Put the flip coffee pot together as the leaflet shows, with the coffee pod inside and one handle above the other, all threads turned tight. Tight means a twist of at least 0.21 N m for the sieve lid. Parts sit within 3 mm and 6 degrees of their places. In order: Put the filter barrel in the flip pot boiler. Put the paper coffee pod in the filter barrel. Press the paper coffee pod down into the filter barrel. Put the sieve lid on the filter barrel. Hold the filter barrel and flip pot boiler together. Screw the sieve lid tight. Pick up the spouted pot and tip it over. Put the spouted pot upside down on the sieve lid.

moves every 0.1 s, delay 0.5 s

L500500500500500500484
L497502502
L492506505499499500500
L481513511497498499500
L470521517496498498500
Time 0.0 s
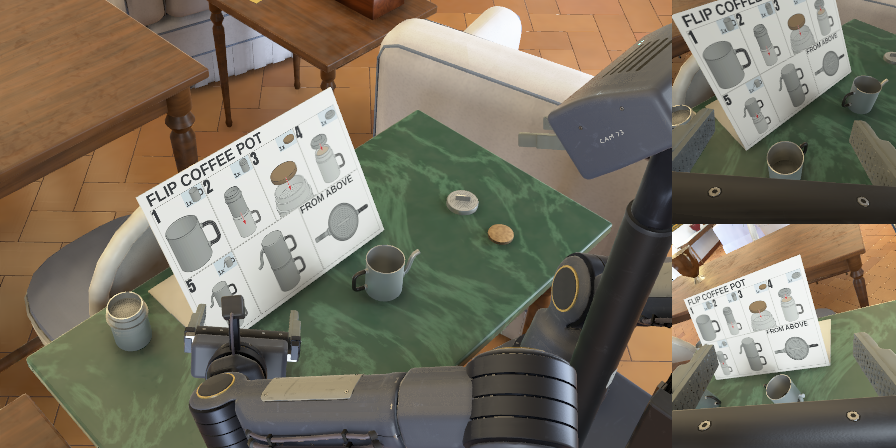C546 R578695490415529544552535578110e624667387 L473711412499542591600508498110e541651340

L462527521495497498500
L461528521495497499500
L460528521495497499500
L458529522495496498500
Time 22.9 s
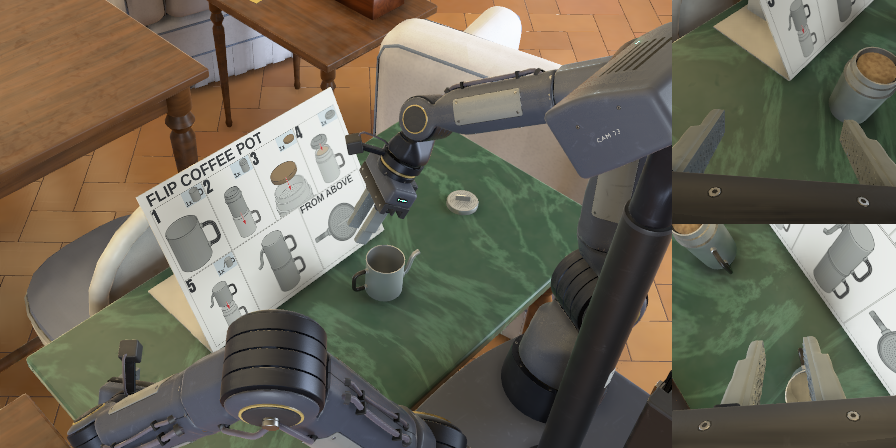C546 R514738479458590484476506597030e598647454 L442749413513562578599500484094e488657354

R535512537502506491500
R536513539502507491500
R537515540502507491500
R534514537502506492500
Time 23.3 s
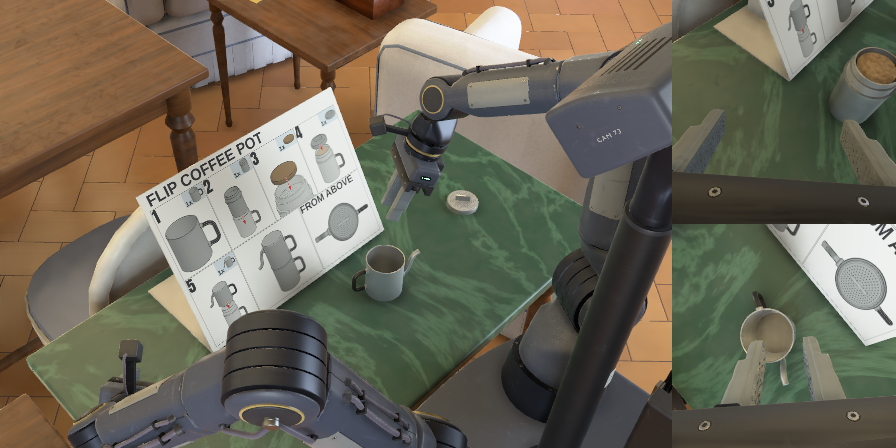C546 R529742496468594489486506599030e598647457 L442749413513562578599500484094e488657354

R534515536502506492500e477507513
R536516538502506491500
R535516537502506491500
R534515536502506492500
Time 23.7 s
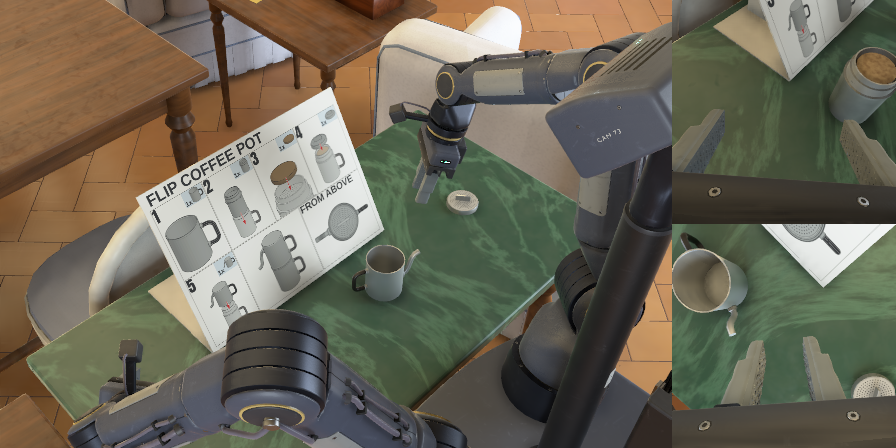C546 R543748512480598494496505600030e593649461 L442749413513562578599500484094e488657354

R529512530502505493500
R521509522501504495500
R512505512501503497500
R506502505
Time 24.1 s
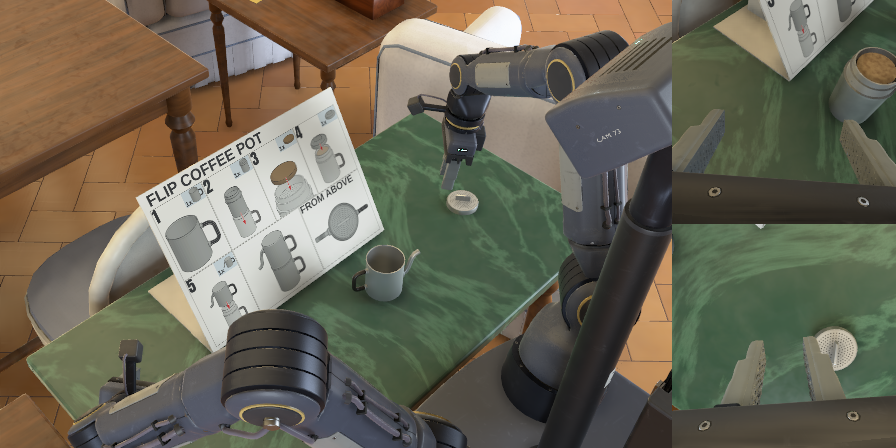C546 R558754528492600498506503600030e583653468 L442749413513562578599500484094e488657354

hold
hold
hold
hold
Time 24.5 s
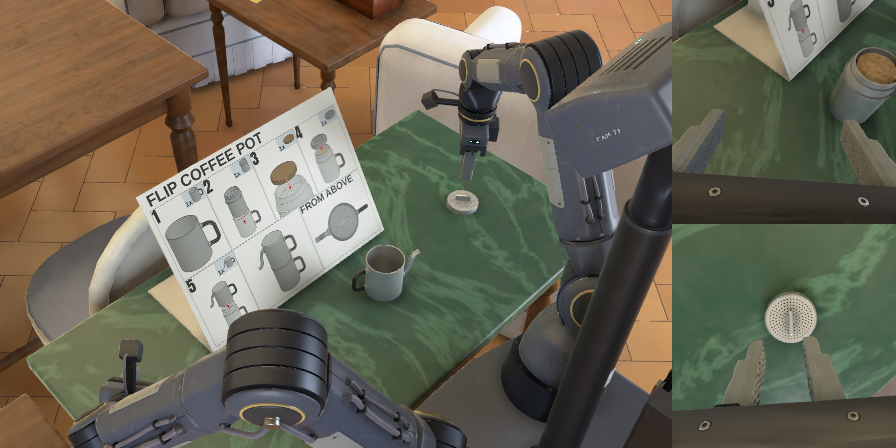C546 R566759538500600499512501599030e578657474 L442749413513562578599500484094e488657354

hold
R500499499
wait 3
R501505499
R501511500500501500500
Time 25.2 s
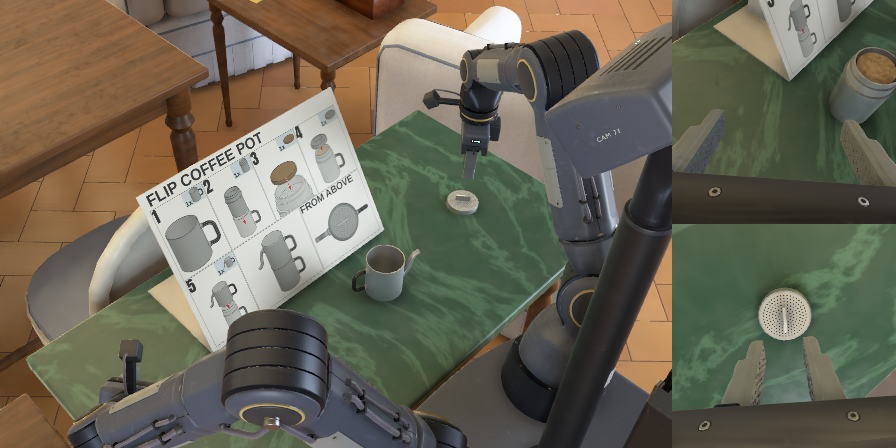C546 R567759539500600500512500599030e578657474 L442749413513562578599500484094e488657354

R501519500500502500500
R501525500500503500500
R501530500
R501529500
R501524500
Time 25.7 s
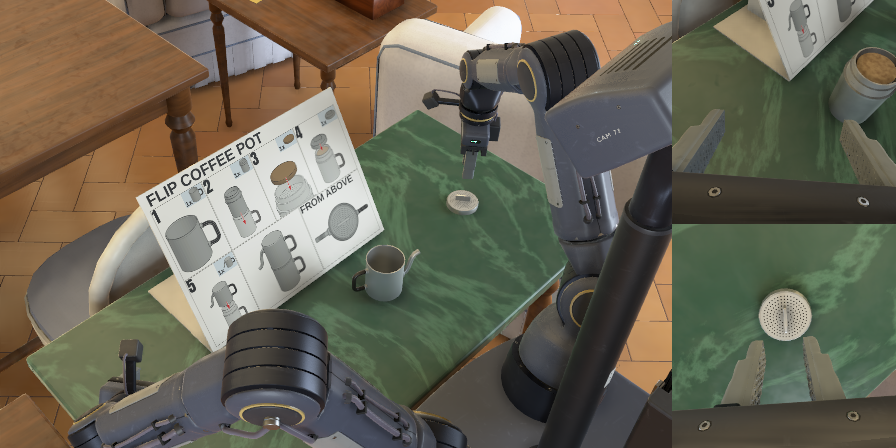C546 R567760538500600500512500599030e577658475 L442749413513562578599500484094e488657354

R501518500
R501511499
R501506499
hold
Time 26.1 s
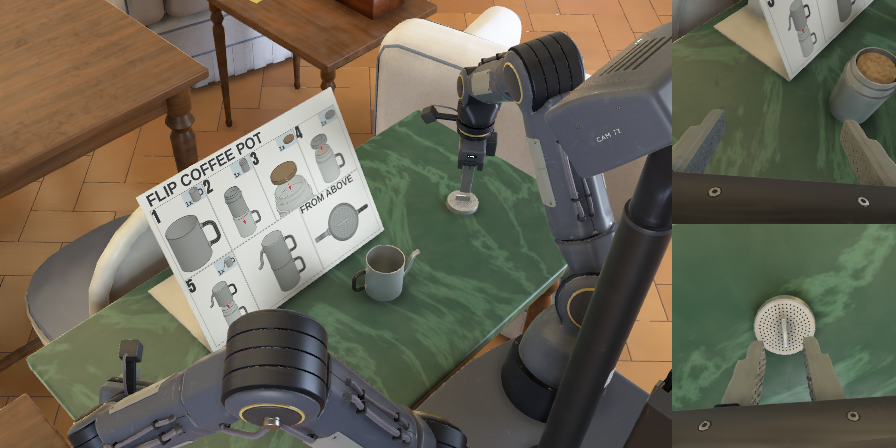C546 R567771539500600500515500599030e573662480 L442749413513562578599500484094e488657354

hold
R500500500501500500470
hold
R501499499
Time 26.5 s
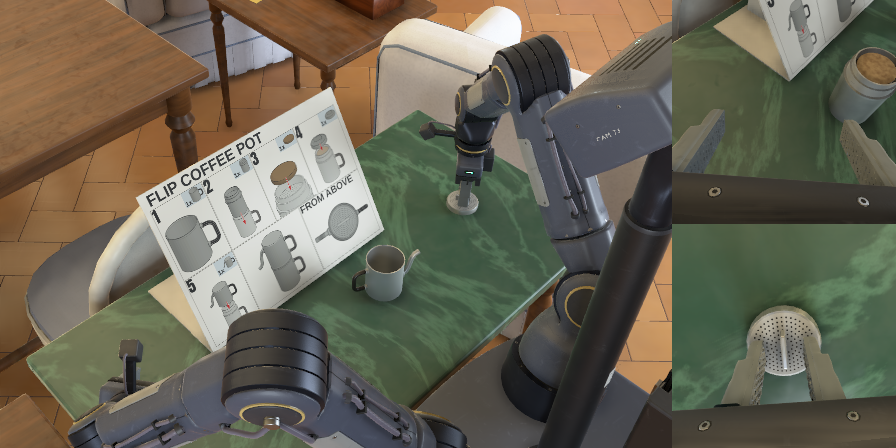C546 R567778539500600500515500599030e571665483 L442749413513562578599500484094e488657354

hold
hold
hold
hold
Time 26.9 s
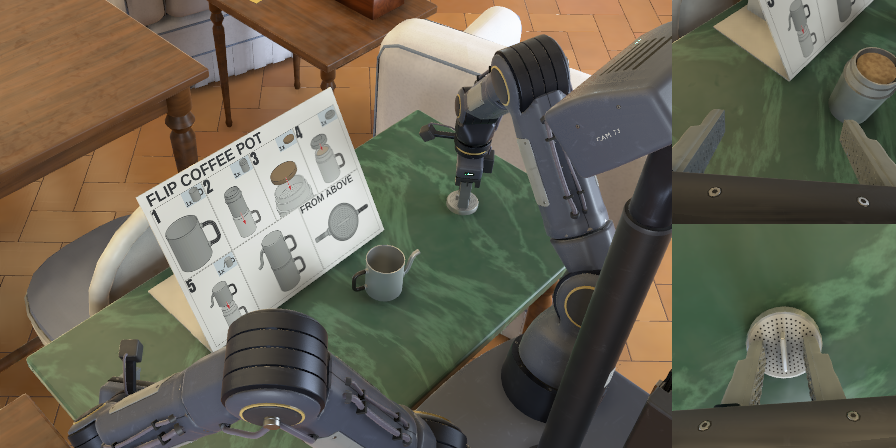C546 R567779539500600501515499599030e571665483 L442749413513562578599500484094e488657354

hold
R501494499 L506501500503500499500
R500487498500499500500 L513503501506500499500
R495478493500492500500 L524506503510500498500
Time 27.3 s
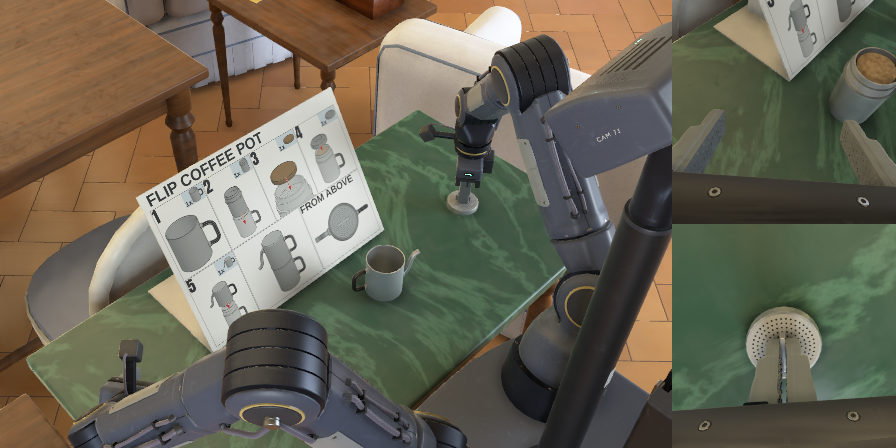C546 R567778539500600501515499599003e571664483 L442749413513562578599500484094e488657354

R489472487500484500500 L533508504514500498500
R481472478499472500500 L537510504516499497500
R474474470499463500500 L540510505517499497500
R470476466500458500500 L538510505517499497500
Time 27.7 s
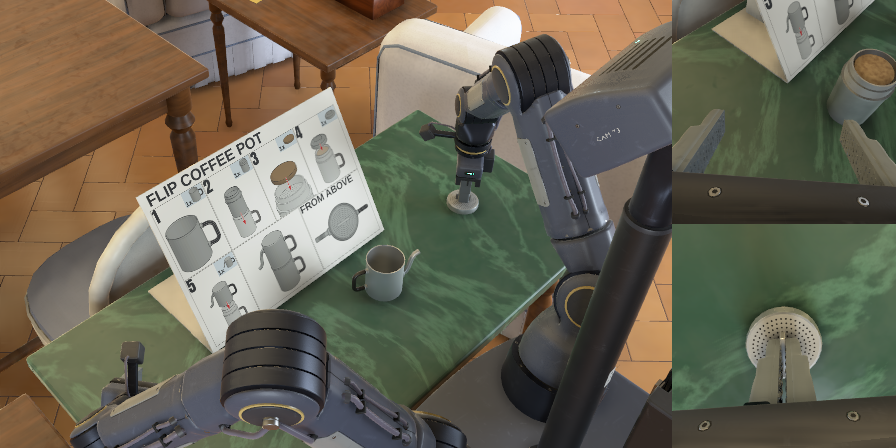C546 R567777539500600500515499599003e571664483 L444749413513560579599500484094e488657354

R470476465500457500500 L535509504516500498500
R470477466499457500500 L527506502512500498500
R470478466499458500500 L518503501508500499500
R471480466499458500500 L509501500
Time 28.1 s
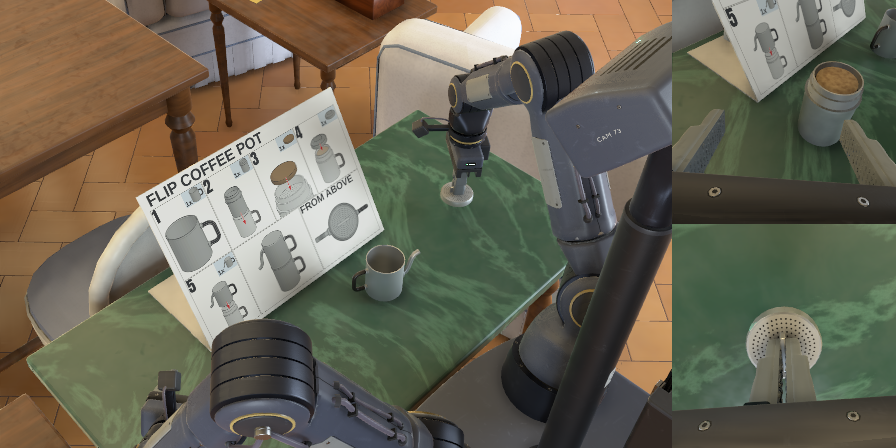C546 R559765530500600500477500597003e578656472 L460754415514539591599500485094e483660352

R470481465500458500500 L503500500
R470483465500458500500 L501500500
R469483464499458500500
R468485463499457500500
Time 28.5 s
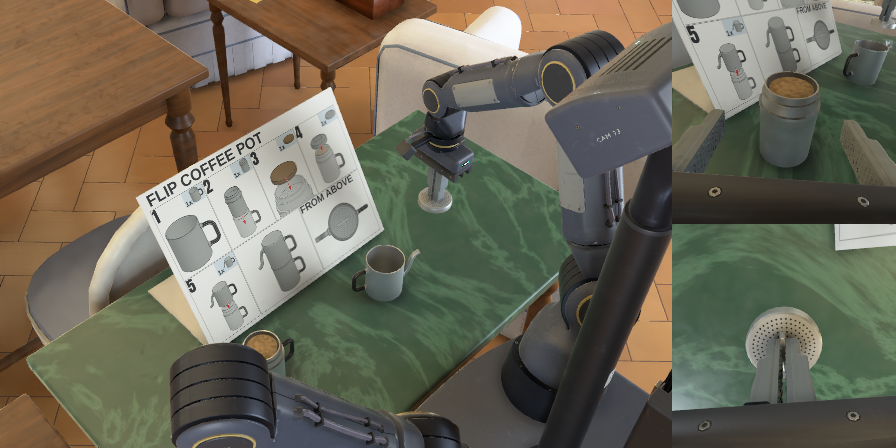C546 R546755515500600500424500565003e585651465 L471757417514521597599500486094e474667351

R469487464500458501500
R469489463499458501500
R469491464499460500500
R469494465500461500500
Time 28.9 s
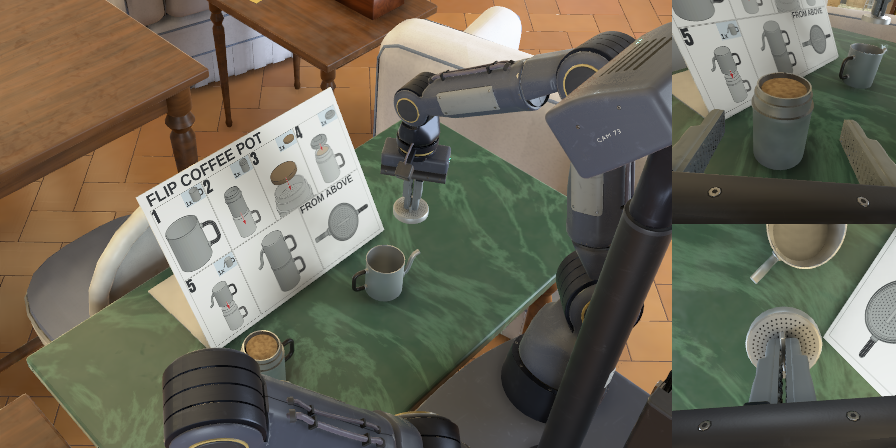C546 R534749502501600500401501514003e588650462 L471757417514520597599501485094e473668351

R469496464500459501500
R469497463499458501500
R468499463499458501500
R467502463500458500500
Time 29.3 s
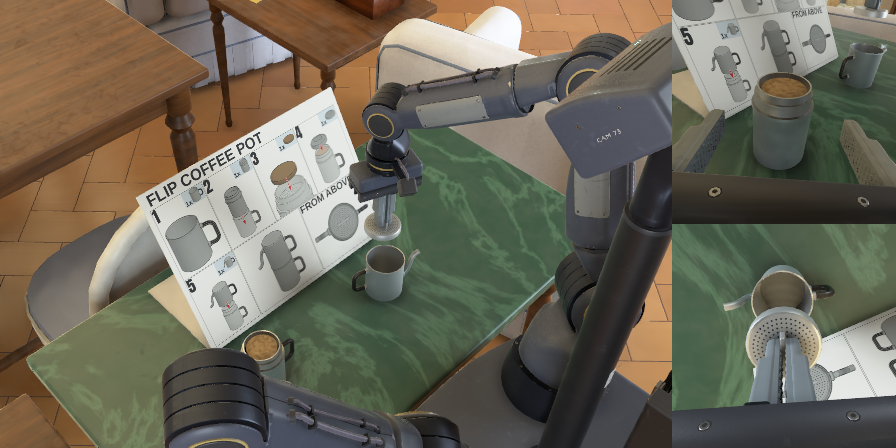C546 R519743485501600500415501448003e585650460 L471757417514521597599500485094e473668351

R467503462500457500500
R468505463500458501500
R468506463499457501500
R469508464499458501500e469514493
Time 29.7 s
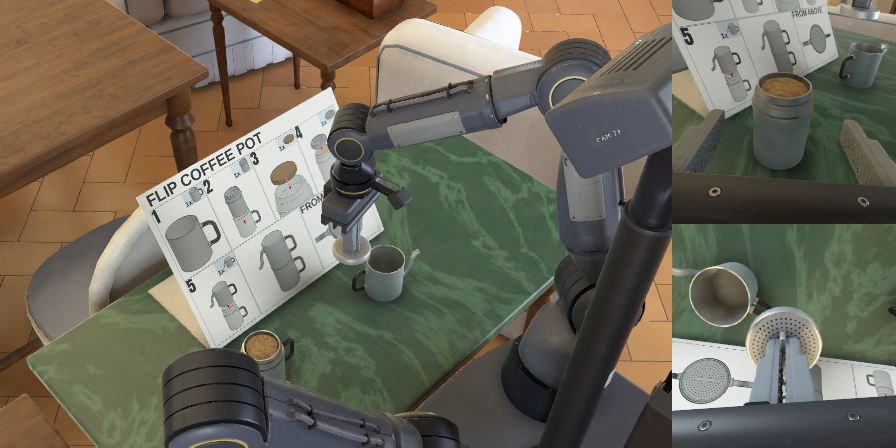C546 R505742469501600499460500408003e576651459 L471757417514521597599500485094e473668351

R469509464500458501500
R468510463500458501500
R471509466500461501500
R478507475499470501500
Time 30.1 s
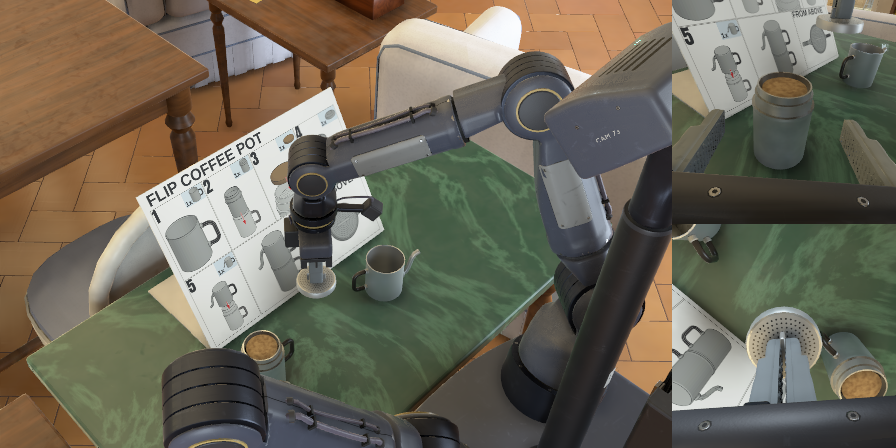C546 R491744453501600500523500403003e563656457 L471757417514521597599500485094e473668351

R486504483499480501500
R494502493500490501500
R500500497
hold
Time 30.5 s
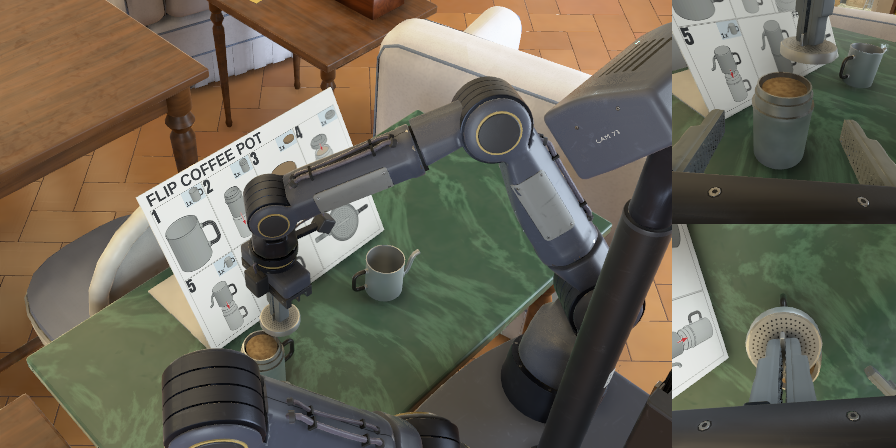C546 R478749437501600500574499433003e550664453 L471757417514521597599500485094e473668351

hold
R501499501
hold
hold
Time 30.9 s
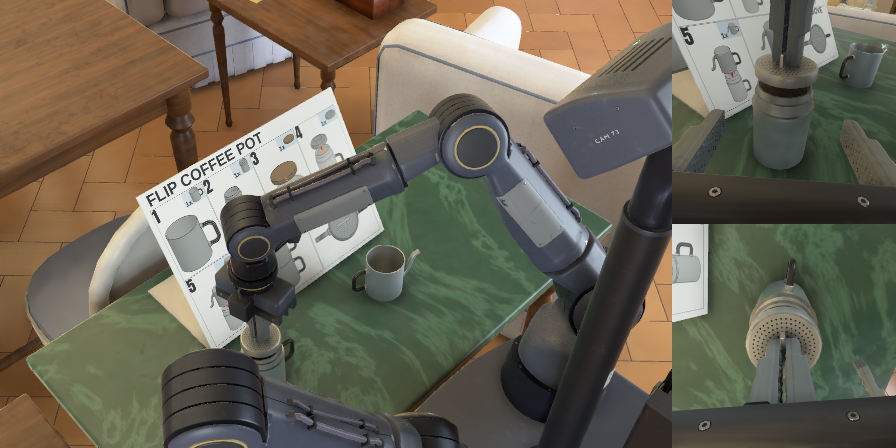C546 R473750433500600500586500449003e546667452 L471757417514521597599500485094e473668351

hold
R501499499
hold
R501499500500499500500
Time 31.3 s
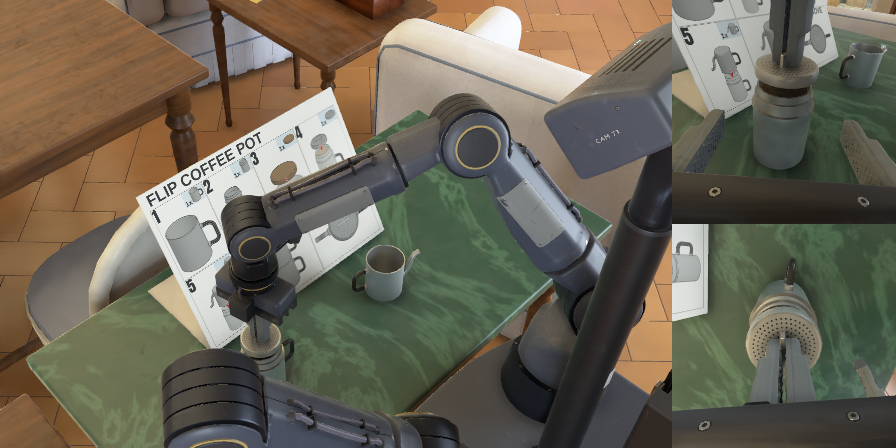C546 R473750433500600500586500448003e546667452 L471757417514521597599500485094e473668351

R501499500
R501499500500488500500
R501499500500468500500
R501499500500452501500
R502499500500448501500
R502499500500447500500 L502499501
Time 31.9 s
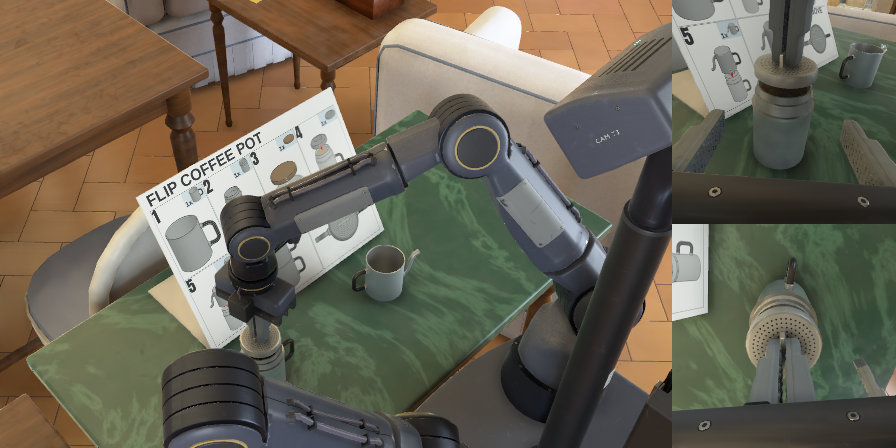C546 R473750433500600500586500449003e546667452 L471757417514521597599500485094e473668351

R501499500500447500500 L502500503
R501499500500446501500 L503501510
R502499500500446501500 L504503518
R502500500500447500500 L505504525
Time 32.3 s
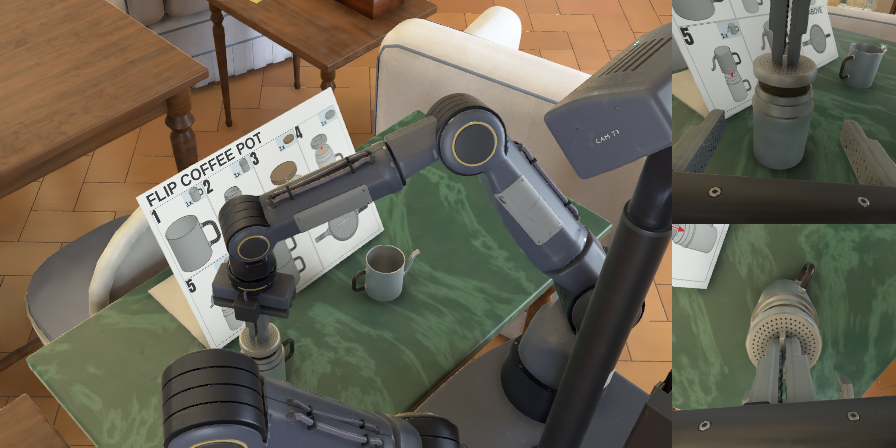C546 R473750433500600500600500496003e545669457 L471757417514521597599500485094e473668351

R501500500500446500500 L506505530
R501499500499447501500 L506505529
R501499500499448501500 L505505524
R502499500500459501500 L504503517
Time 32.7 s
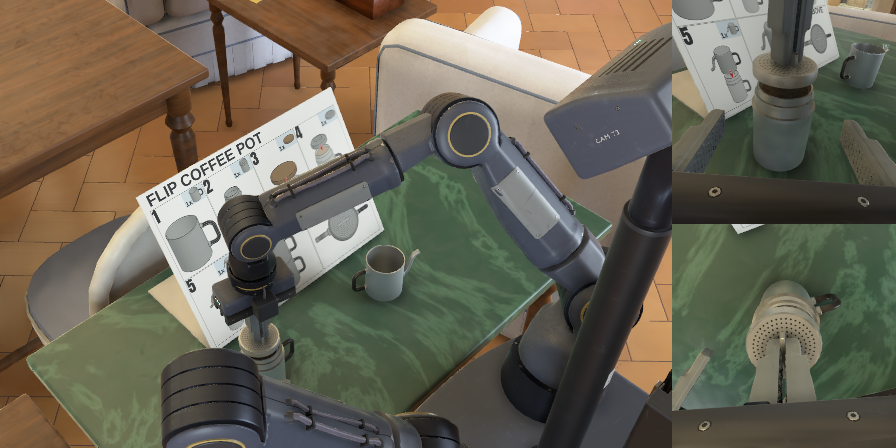C546 R473750433500600500574500568003e544672462 L472758420514521597599500485094e472669352

R501499500500479500500 L503501510
L502500505
hold
hold
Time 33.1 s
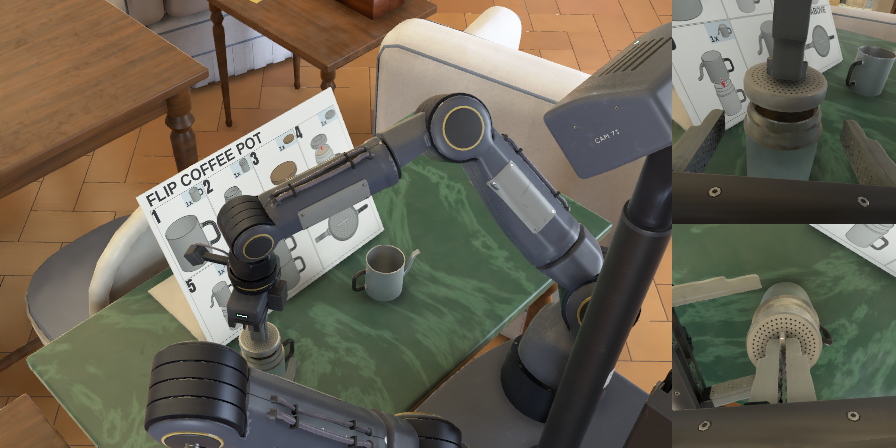C546 R473750433500600499504501600003e542676468 L473760432515520597599500485094e467672358

L501499499500500499460
L501499500500500499460
L501499500500500500460
L502499500500500501460
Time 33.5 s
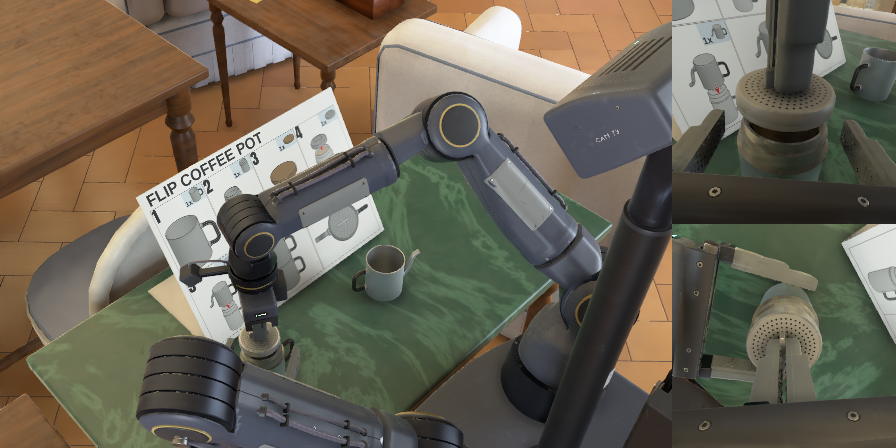C546 R473750433500600499476501597003e542677468 L474761436514520597599500485094e466673359

L502499500500500500460
L501499500500500500490
L501499500500500500490
L501500500500500500490
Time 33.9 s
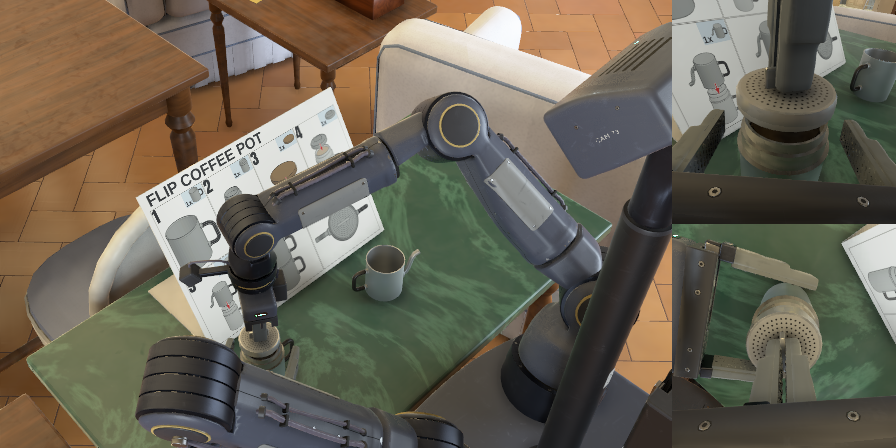C546 R473750433500600499476501597003e542677468 L474761436515520597599499485084e466673359

hold
hold
hold
hold
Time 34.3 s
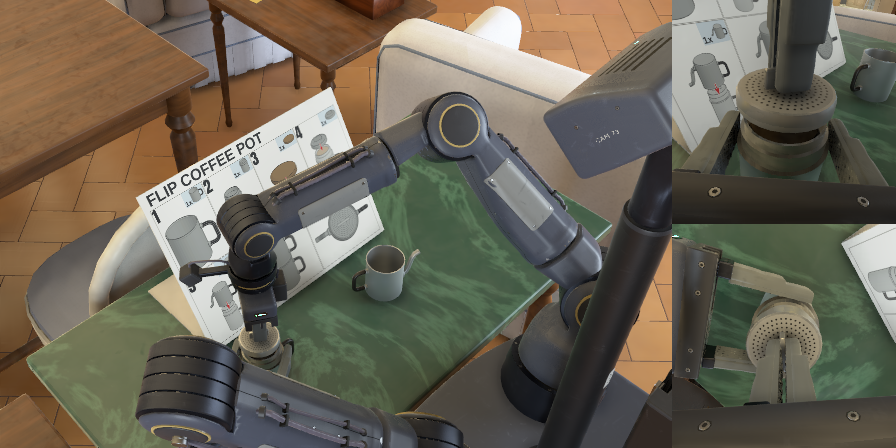C546 R473750433500600499476501597003e542677468 L474761436514520597599500485069e466673359

hold
hold
hold
R503499500
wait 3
R501503500
R501506501
R502507501
R502507501
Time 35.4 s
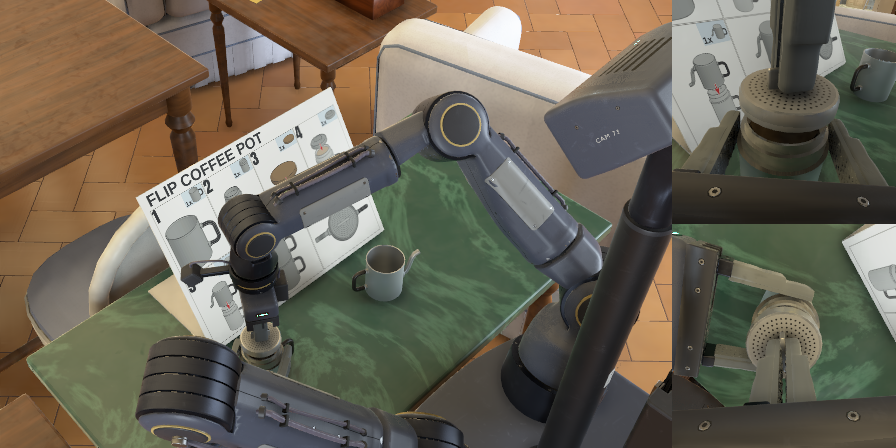C546 R474750433500600499476501597003e542677469 L474761436515520597599500485069e466673359

R501506500
R501504500
R501502500
hold
hold
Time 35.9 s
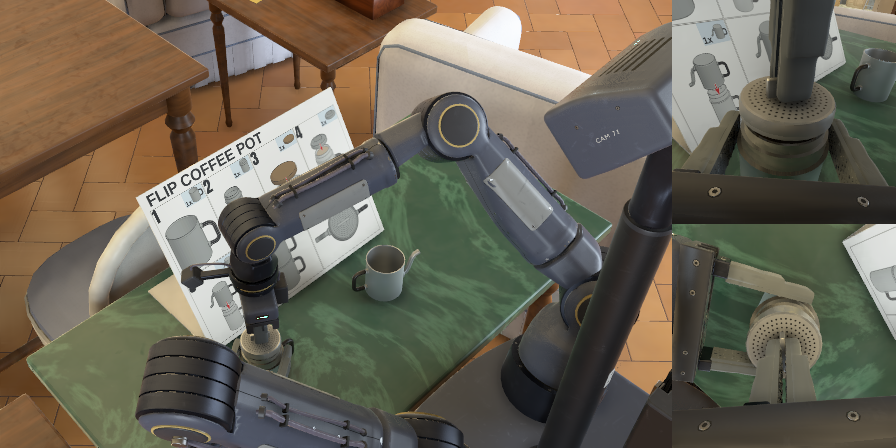C546 R474752433500600499476501597003e542677469 L474761436515520597599500485069e466673359

R502500500500511500500
R502501500500530500500
R502501500500543500500
R501502500500548500500
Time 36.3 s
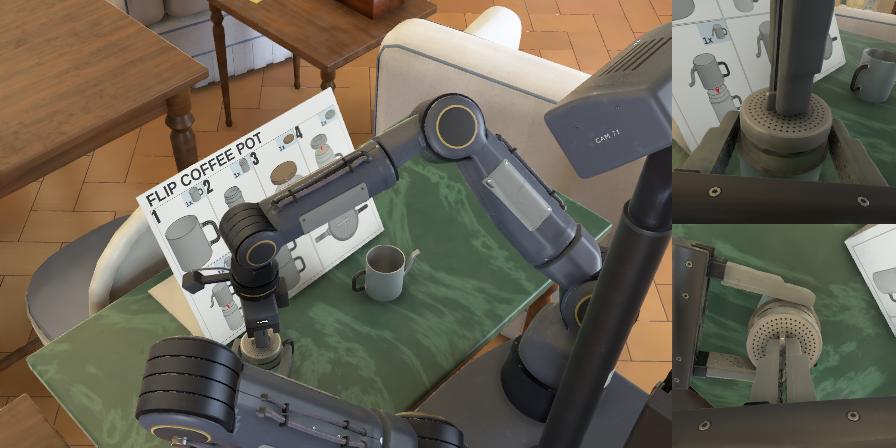C546 R473754433500600499476501597003e541678469 L474761436515520597599500485069e466673359

R501502501500549500500
R501502501500549500500
R501501501500550500500
R501501501500550500500
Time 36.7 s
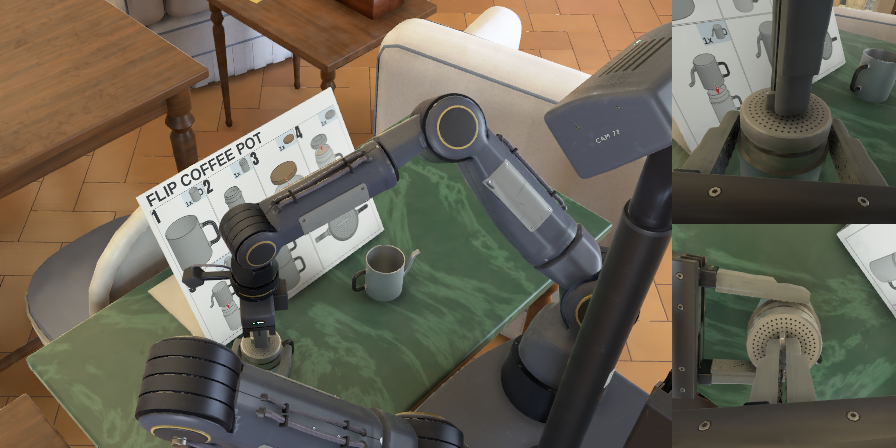C546 R474754433500600499503501600003e542676467 L474761436515520597599500485069e466673359

R501502501500549500500
R502502501500550500500
R502501501500550500500
R502501501500549500500
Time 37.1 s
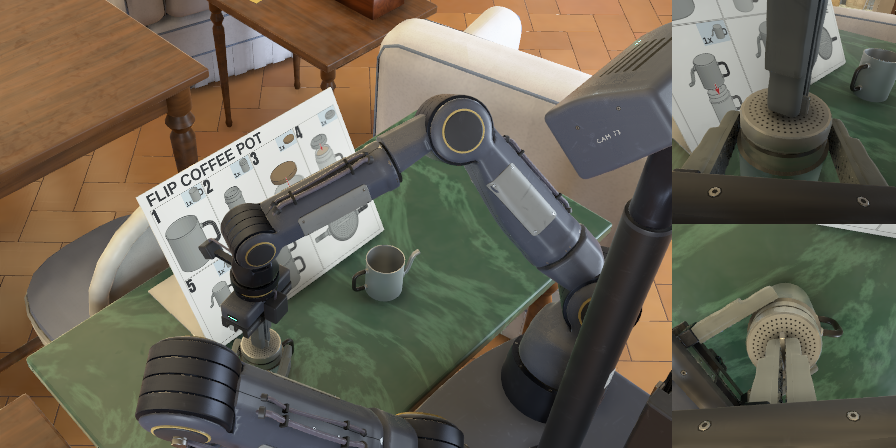C546 R473754433500600499568501573003e543672462 L474761436515520597599500485069e466673359

R502502501500548500500
R502502501500549500500
R502501501500549499500
R502502501500549499500
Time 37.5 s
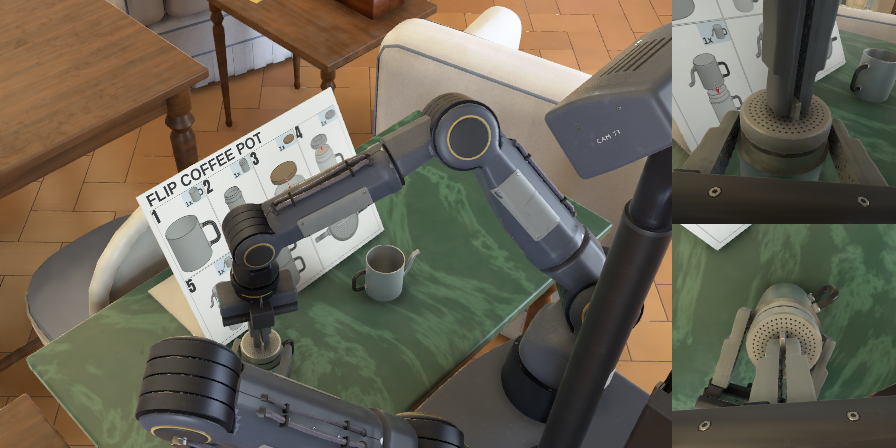C546 R473754433499600500599501510003e544669457 L474761436515520597599500485069e466673359

R502502501500549500500
R502502501501549500500
R502502501500550500500
R502501501500549500500
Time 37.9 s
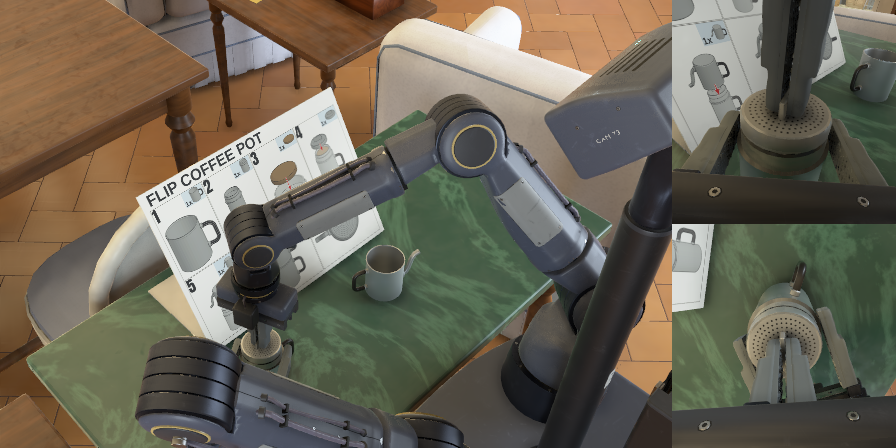C546 R473754433499600500582501443003e545667451 L474761436515520597599500485069e466673359

R502502501500549500500
R502502500500550499500
R502502500500549499500
R502502500500550500500
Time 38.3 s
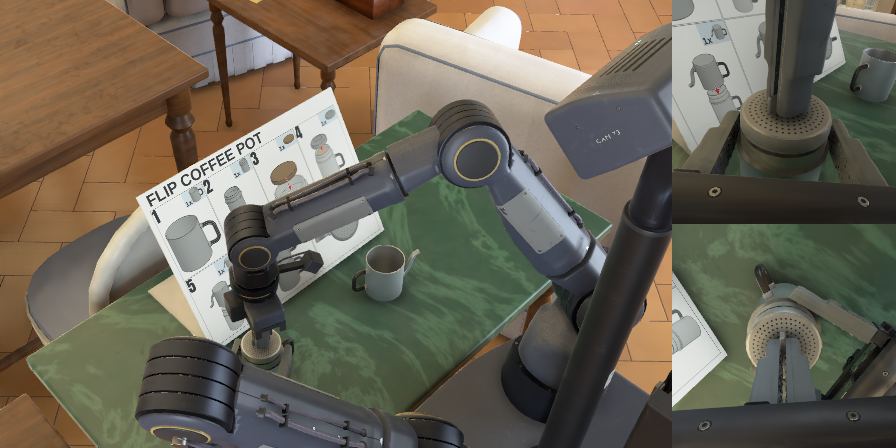C546 R473754433500600501525501403003e545666445 L474761436515520597599500485069e466673359

R502502500500549500500
R502502500500550499500
R502502500500549499500
R502502500500550499500
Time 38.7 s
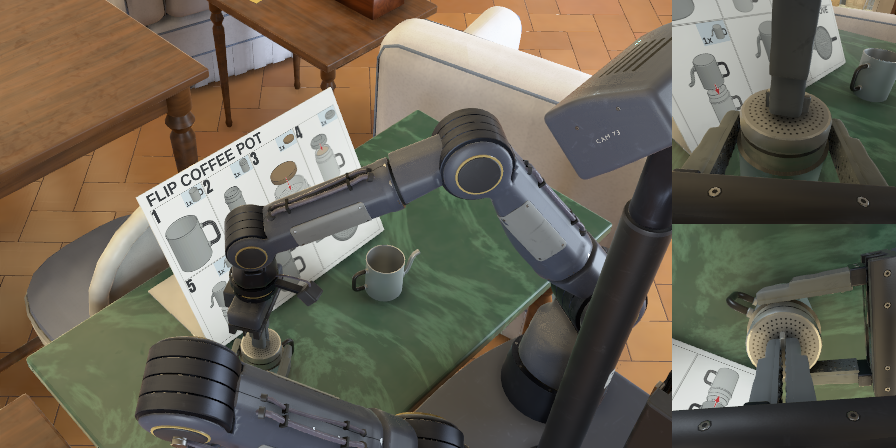C546 R473754433500600500456500410003e546665439 L474761436515520597599500485069e466673359

R502502500500548500500
R502502500500549500500
R502501500500550500500
R502502500499548500500
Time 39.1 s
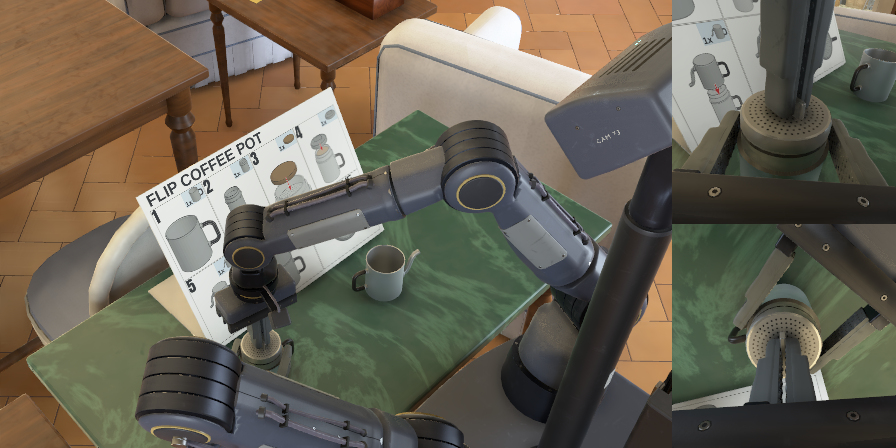C546 R473754433501600500407501462003e546666432 L474761436515520597599500485069e466673359

R502502500499549500500
R502502500499549500500
R501502500500550500500
R501502500500543500500
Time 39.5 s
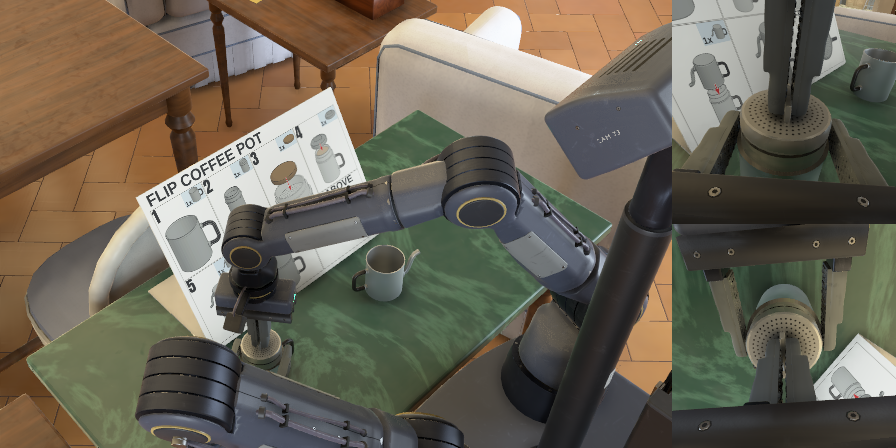C546 R473754433501600500405501531003e546666426 L474761436515520597599500485069e466673359

R501502500500524500500
hold
hold
R501500500
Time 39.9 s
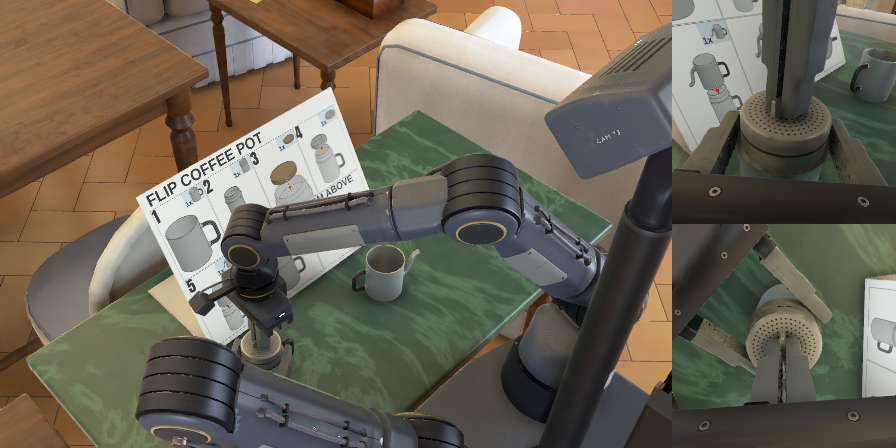C546 R474754433500600499448501585003e546668420 L474761436515520597599500485069e466673359

R501499500500500500540
hold
hold
hold
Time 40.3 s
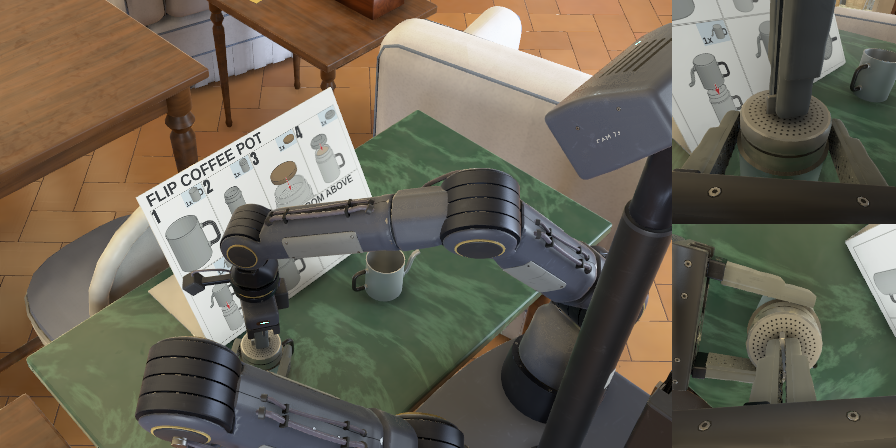C546 R474755433500600499476501597003e546669418 L474761436515520597599500485069e466673359

hold
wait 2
R502499500
R502499500500497500500
R501499500500479500500
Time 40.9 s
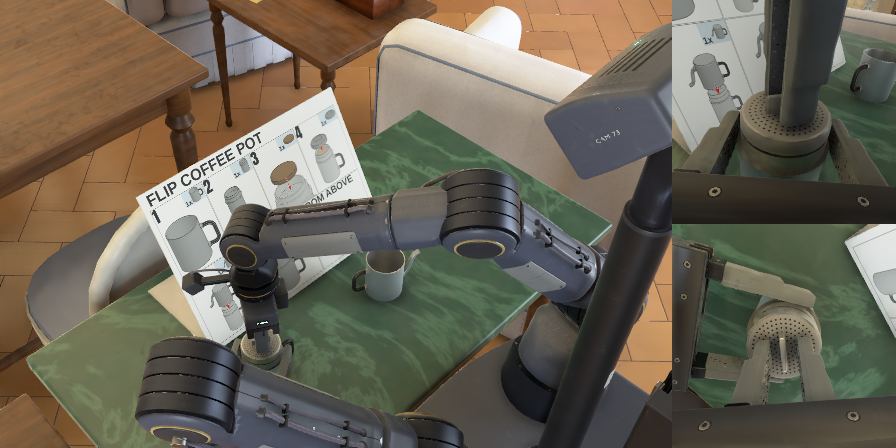C546 R473754433500600499476501597035e546669418 L474761436515520597599500485069e466673359

R501499500500459500500
R502499500500448501500
R502499500500446501500
R501500500500446500500
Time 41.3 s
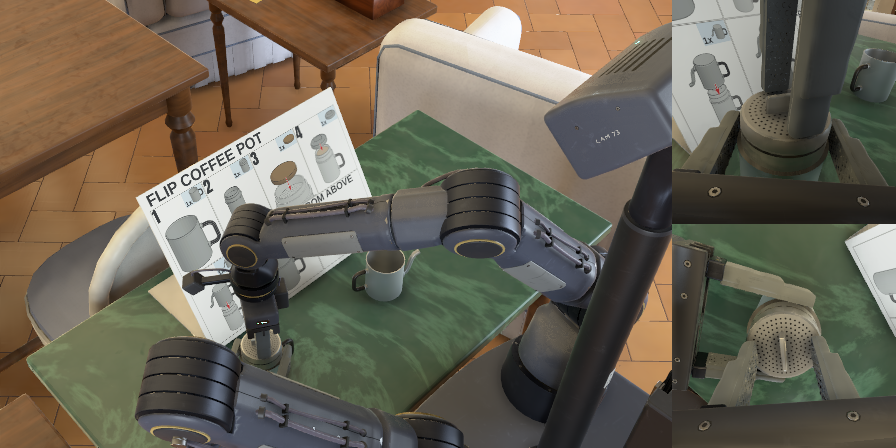C546 R474754433500600499474501597043e546669418 L474761436515520597599500485069e466673359

R501499500500446500500
R501499500500447500500
R502499500500447500500
R501499500500446500500
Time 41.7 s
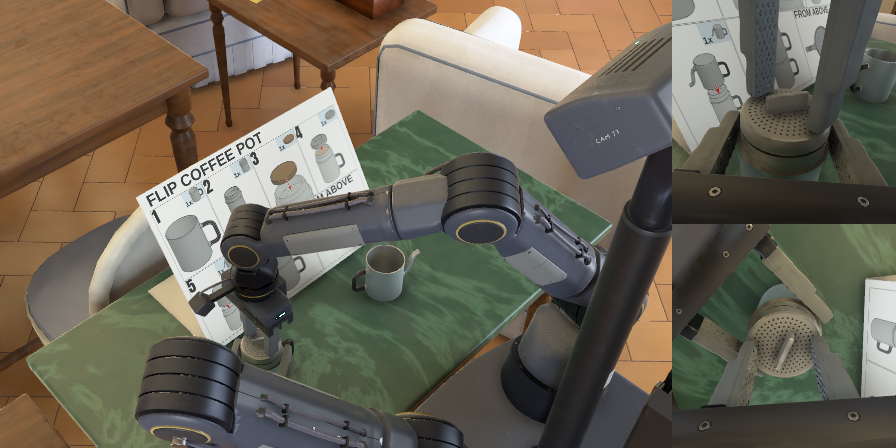C546 R474754433500600500419501559043e546666424 L474761436515520597599500485069e466673359

R502499500500447500500
R501500501500447500500
R501500501500446500500
R501499500500446500500
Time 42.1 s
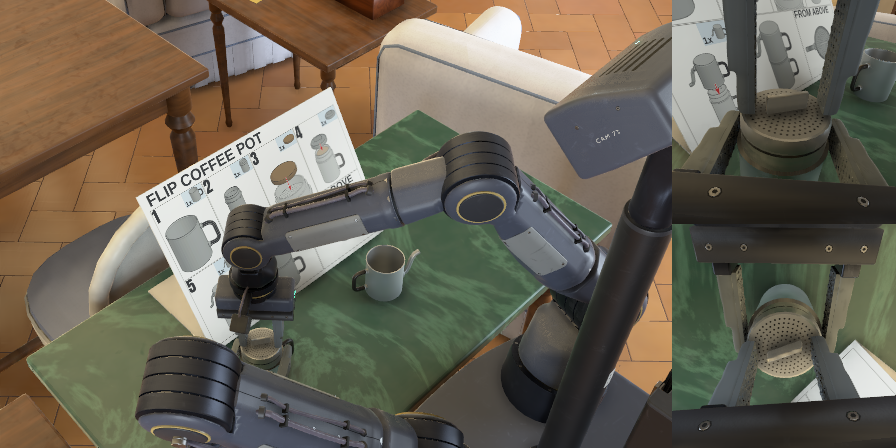C546 R474754433501600500401501484043e546665432 L474761436515520597599500485069e466673359

R502499499500446500500
R502499500500446500500
R501499500500448500500
R501499500500447500500
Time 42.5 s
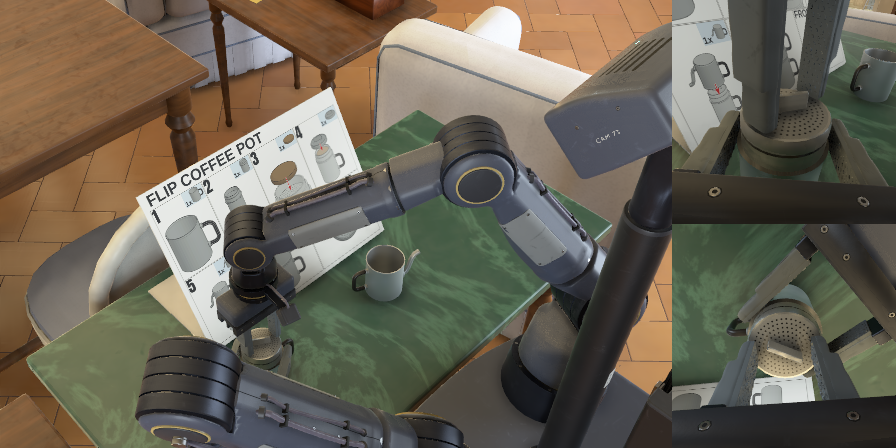C546 R473754433501600501441501419043e546665439 L474761436515520597599500485069e466673359

R501500500500447500500e499503513
R502500500500446500500
R501500500500446501500
R501499500500447501500
